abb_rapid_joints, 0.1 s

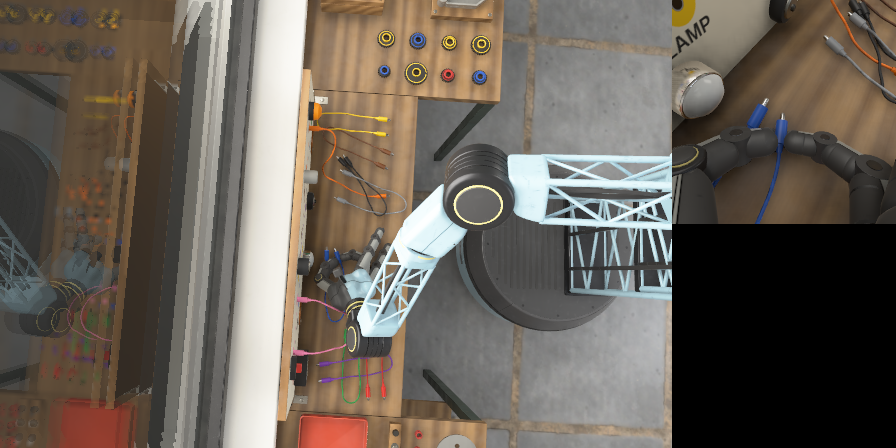R joints 8 98 46 75 66 -84 53, 776 76 9, 24 -67 -71, -89 -44 11, 5, tips 0 -18 157, 30 122 159, 0 10 159, -30 124 157. Torso joints 804. Base. Camera 793 118 1467, 0 -9 -100, -100 -3 1
MoveAbsJ [7.6,98.1,46.4,74.7,65.7,-83.9,52.8], vmax, fine, tool0;
g_MoveTo 4.8;
Set_thumb [0.0,-18.1,157.4];
Set_index [30.3,122.1,159.4];
Set_middle [0.0,10.1,159.4];
Set_ring [-30.3,124.4,157.4];
Set_torso [803.8];
Set_base [0.0,0.0,0.0];

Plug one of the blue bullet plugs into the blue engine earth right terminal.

MoveAbsJ [8.3,96.7,46.7,76.9,65.7,-84.7,53.7], vmax, fine, tool0;
g_MoveTo 0.0;
Set_thumb [0.0,-14.1,155.8];
Set_index [30.3,120.3,161.2];
Set_middle [0.0,4.6,157.0];
Set_ring [-30.3,121.0,160.2];
Set_torso [802.7];
